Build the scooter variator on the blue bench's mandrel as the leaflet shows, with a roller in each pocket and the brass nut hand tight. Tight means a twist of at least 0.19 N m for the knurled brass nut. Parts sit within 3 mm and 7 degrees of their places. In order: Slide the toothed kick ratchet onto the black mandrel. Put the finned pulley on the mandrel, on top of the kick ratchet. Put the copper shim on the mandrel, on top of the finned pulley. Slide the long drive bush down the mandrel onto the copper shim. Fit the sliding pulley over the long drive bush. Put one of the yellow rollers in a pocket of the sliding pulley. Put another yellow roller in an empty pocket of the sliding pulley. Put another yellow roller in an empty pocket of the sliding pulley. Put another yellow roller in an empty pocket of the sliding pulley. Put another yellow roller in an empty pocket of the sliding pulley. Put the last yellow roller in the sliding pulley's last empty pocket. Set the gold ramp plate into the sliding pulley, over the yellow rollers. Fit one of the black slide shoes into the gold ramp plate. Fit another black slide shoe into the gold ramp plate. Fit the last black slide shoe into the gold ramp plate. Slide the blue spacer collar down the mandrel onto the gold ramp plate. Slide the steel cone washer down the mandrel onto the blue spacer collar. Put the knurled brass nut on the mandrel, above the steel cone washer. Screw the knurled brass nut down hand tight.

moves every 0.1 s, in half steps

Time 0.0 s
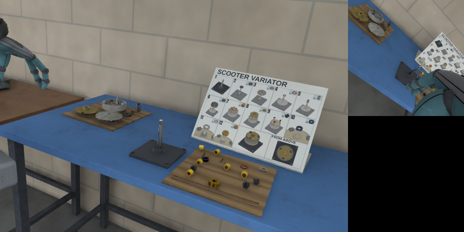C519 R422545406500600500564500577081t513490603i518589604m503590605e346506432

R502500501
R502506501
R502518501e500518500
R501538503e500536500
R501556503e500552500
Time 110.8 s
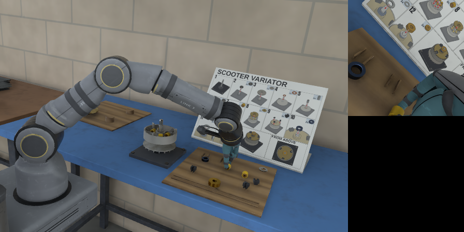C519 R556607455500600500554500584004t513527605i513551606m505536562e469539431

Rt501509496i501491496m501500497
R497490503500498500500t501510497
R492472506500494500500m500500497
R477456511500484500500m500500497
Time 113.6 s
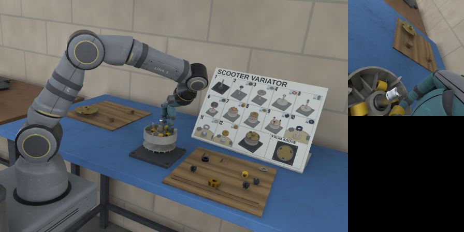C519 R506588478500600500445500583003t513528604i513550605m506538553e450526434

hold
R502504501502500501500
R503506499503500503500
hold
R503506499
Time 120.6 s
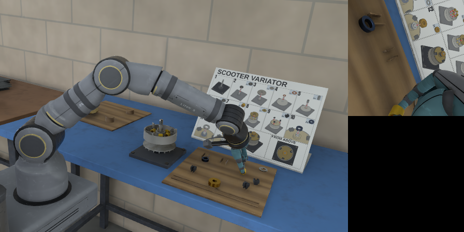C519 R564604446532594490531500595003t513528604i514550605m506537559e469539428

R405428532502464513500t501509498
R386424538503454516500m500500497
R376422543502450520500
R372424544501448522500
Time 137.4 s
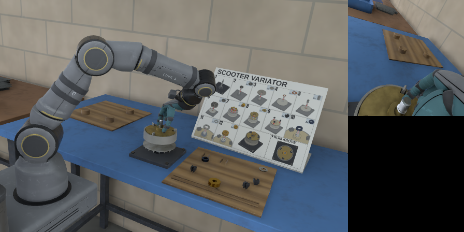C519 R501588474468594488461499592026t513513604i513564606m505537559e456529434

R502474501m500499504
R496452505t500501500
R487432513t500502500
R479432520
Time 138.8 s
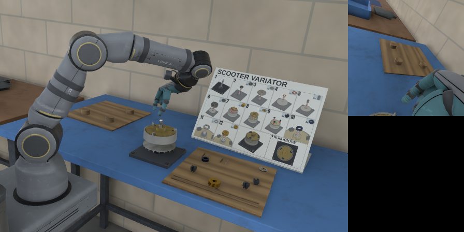C519 R496575478468594488461499592024t513514604i513564606m505536562e451527434

B495485500
B492473501
R503500497 B488462501
B485452501
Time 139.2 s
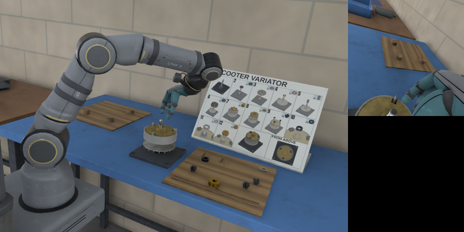C519 R503575472468594488461499592024t513514604i513564606m505536562e458527427

B482444500
B480438500
B479433500
B478430501
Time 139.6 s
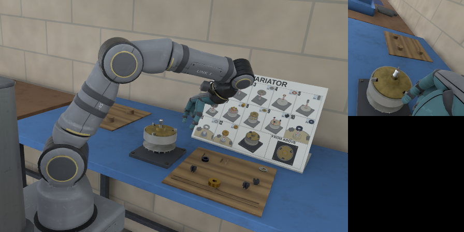C519 R523575451468594488461499592024t513514604i513564606m505536562e476526410

B478430501
B478432501
B480436501
B482442501
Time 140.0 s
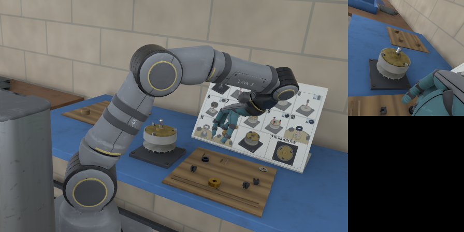C519 R541575434468594488461499592024t513514604i513564606m505536562e496526390

B484450500
B487460500
B490470500
B494481501
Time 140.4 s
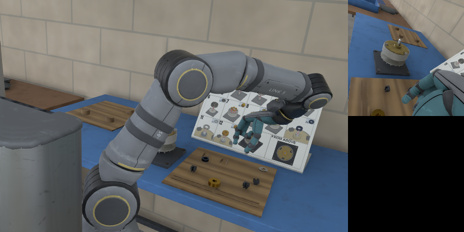C519 R555575421467594488461498592024t513514604i513564606m505536562e509526378

hold
hold
hold
hold
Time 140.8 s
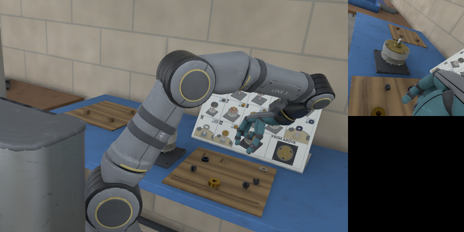C519 R555575421468594488461499592024t513514604i513564606m505536562e510526376

hold
R490508511501492496500t500504500i500494499
R478520522503484492500t500505500
R462534538506472487500
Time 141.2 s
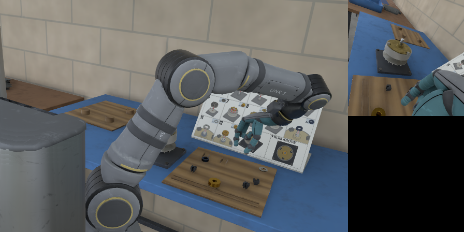C519 R553577422470594487457499590018t513517604i513560605m505536562e510526377

R451544547509466484500t499500500i500499500
R442550554510460482500t500504499i501495499m500500499
R439554558513456481500t500501500i500499500m500501500
R438554560513456481500t500504500i500497500m500501500
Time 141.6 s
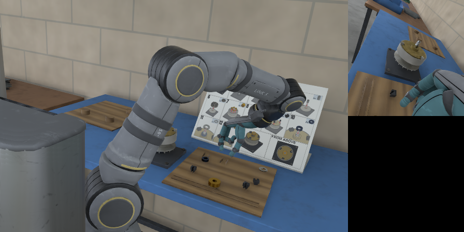C519 R545584430481597487439499579015t513520604i513557605m505537562e507525378

R438554560515454482500t501509498i501493498m500500498
R438554560516456484500t500502500i500499500m500499500
R439554558516456484500t500498501i500503501m500500501
R439554558518456485500
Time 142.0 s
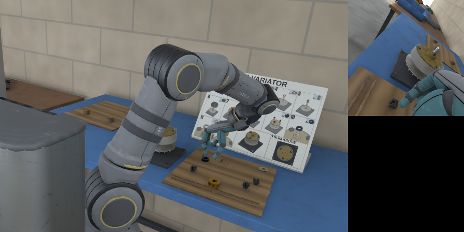C519 R537593439492599492423499563012t513522604i513557605m505536562e505525381

R442554554517456487500i499503501
R448546548516462489500t500499500
R460536537513470492500
R475522523
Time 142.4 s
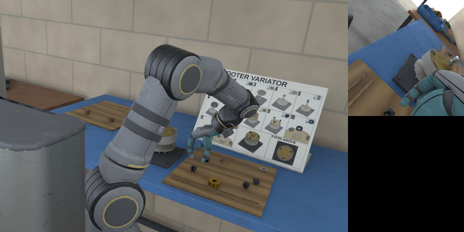C519 R529600447499600499412500547015t513521605i513559606m505537563e505525383

hold
R496504505
hold
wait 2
R499514502
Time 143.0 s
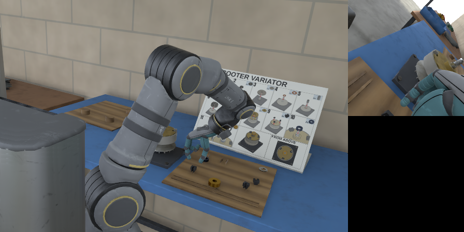C519 R528601448500600500411500545015t513520605i513559606m505537563e505526384

R497530501
R497540501
R498540499
R500530500
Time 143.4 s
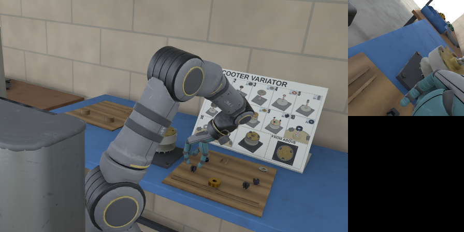C519 R528605448500600500411500545015t513520605i513559606m505537563e507526385

hold
hold
hold
hold
Rt500504500i500495500
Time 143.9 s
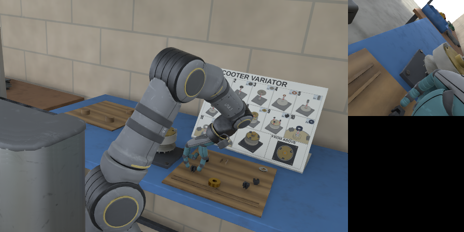C519 R528608448500600500411500545015t513520605i512559606m505537563e507527385

Rt500506500i500493500
Ri501493500
Rt500505500i501493500
Rt500505500i501493500
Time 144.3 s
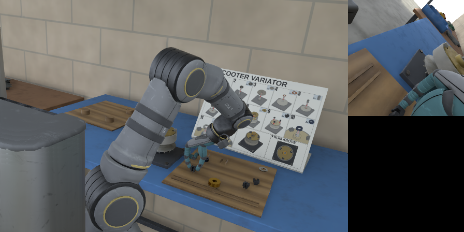C519 R528608448500600500411500545007t513525605i513552606m505537563e507527385

Rt500504499i500495499
Rt500509497i501491496m500500498
Rt501514495i502486494m500500497
R500496500
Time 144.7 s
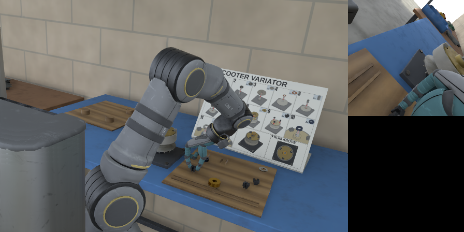C519 R528608448500600500411500545005t513526605i513550605m505537561e507527385

R499476502t502515495i503486495m500500497
R495454503
R477430513m500500497
R452414524
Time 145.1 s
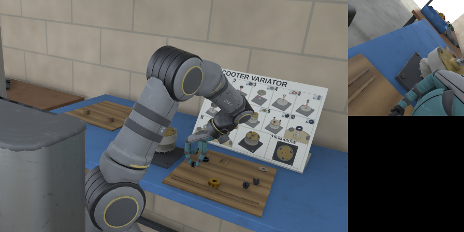C519 R528604448500600500411500545004t513527604i515550606m505537558e505526384

R429408537
R413410545m500500498
R403418550
R396428552
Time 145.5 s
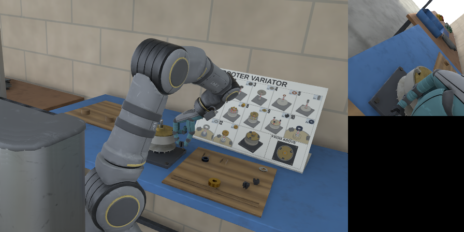C519 R517591453500600500411500545004t513527604i515550606m505537556e498523383

R391444555m500500498
R393460555
R412484544
R439504530
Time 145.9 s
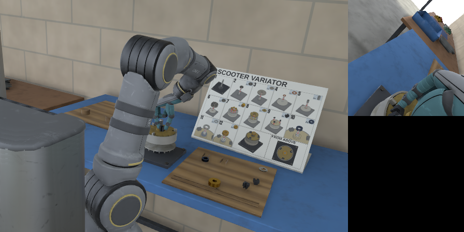C519 R501582461500600500411500545004t513527604i515550606m505537554e494522383

R465512516t503514496m500501499
hold
hold
hold
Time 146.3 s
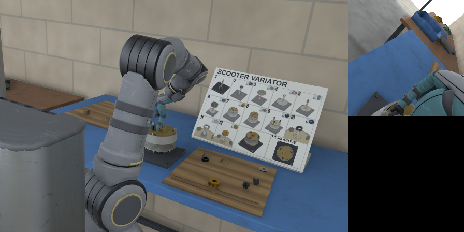C519 R495584464500600500411500545005t513527605i515550606m505538553e493522384

hold
R502500501
hold
R502502501503504503500t503515495
R504502501505508504500
R504502501507512504500
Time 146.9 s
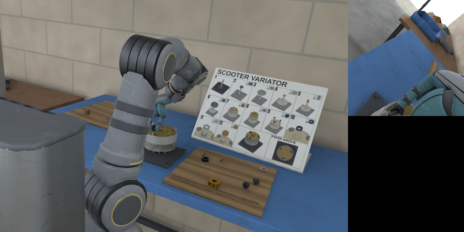C519 R495584465499600501411499546005t514527605i515550606m505538553e493522383

R504504501505512504500
R504508501
R502512501
R503512499502502501500
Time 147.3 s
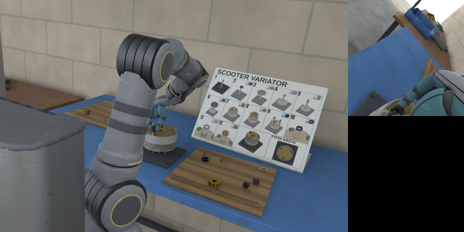C519 R496585465498600503414496551005t515527605i515550606m505538553e492522382

hold
hold
hold
hold
R500500500503498499500
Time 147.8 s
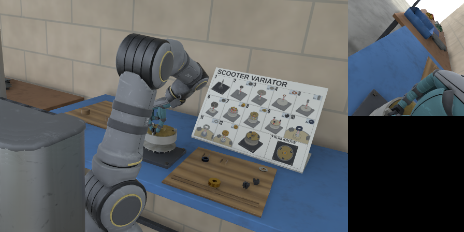C519 R496586465498600504414496551005t515527605i515550606m505538553e492521382

R500500500504494499500
R501500498507492498500
hold
R501502498504494499500
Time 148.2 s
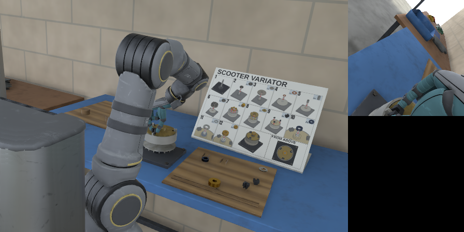C519 R496586465498600507413495548005t515527605i515550606m505538553e492521382

R501504498
R500508500
R502512501500500500500
R502510501
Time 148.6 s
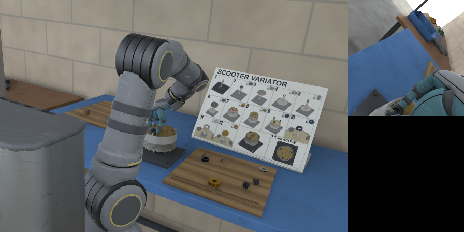C519 R496587464498600508412495547005t515527605i515550606m505538553e492521382

hold
hold
hold
Rt502511497i500489496
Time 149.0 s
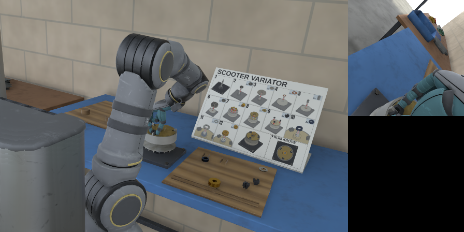C519 R496588464498600508412495547005t515527605i515550606m505538553e492521382

Rt501504499i500496499
Rt500499500i500501500
Rt500499500i501501500
Rt500498500i501502500
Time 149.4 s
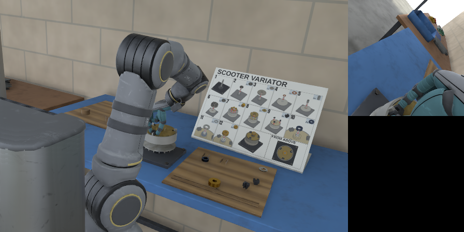C519 R496588464499600508412495547007t515526605i515552606m505538553e492521382

Rt500497500
Rt500494500i500506500m500500501
Rt499494500i499505500m500499504
Rt498494499i498504499m500500505
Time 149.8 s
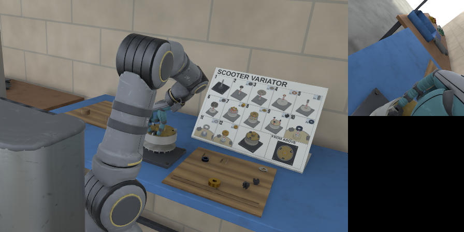C519 R496588464499600508412495547013t515521605i515557606m505538554e492521382

Rt497496499m500500505
R502496501m500500505
R507476498t498499500i499500500m500499504
R517458493503498499500m500500502
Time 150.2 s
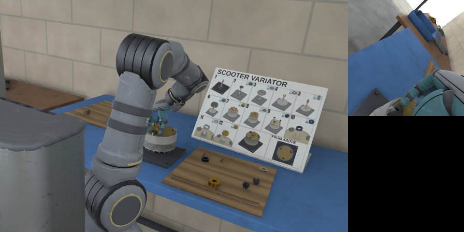C519 R496587464498600508412495547017t512518604i513558605m505537560e492521382

R551464479505492497500t500502501m500500501
R586486463508486494500t501503501m500500501
R615512452511480493500
R631528447513478492500t501502500
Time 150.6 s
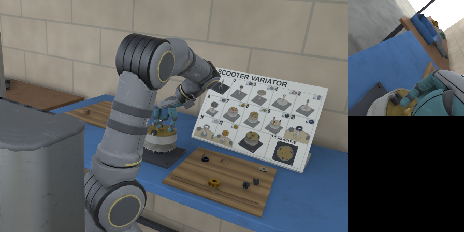C519 R505584460500599511409496542015t512520605i513558605m505537562e493521381

R635534444513478492500
R637536442513478492500
R637536442513478492500
R637536442515478492500
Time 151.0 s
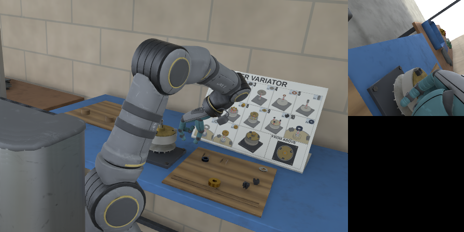C519 R526589452502598519405497531014t513521605i513558605m505537562e500523382

R639536443515478492500
R639536443515478492500
R637536442515478492500
R637536442515478494500
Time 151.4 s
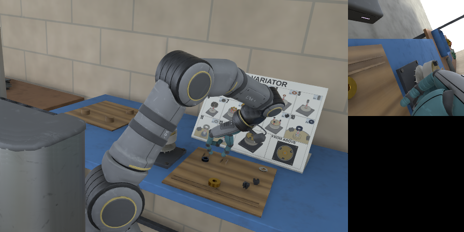C519 R546594444503596527402498519014t513521605i513558605m505537562e512529383

R635536442515478494500
R632536445515478494500
R615532452514482496500
R590526463511486497500
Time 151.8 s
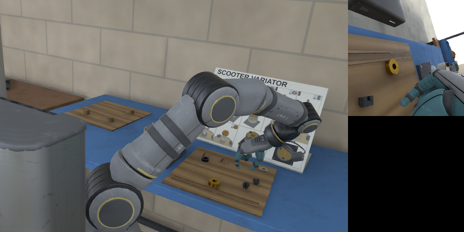C519 R566599436502594535400499508014t513521605i513558605m505537562e525538383

R557516475
R530508487
R512502496501498498500
hold
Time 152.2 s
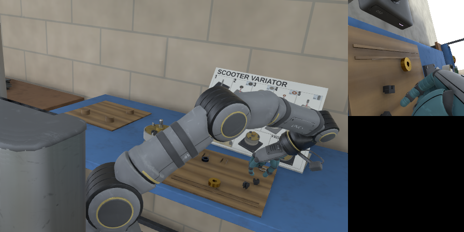C519 R573601433501593538400499504014t513521605i513558605m505537562e530543383

R500500500
hold
hold
R500514506
R500528513
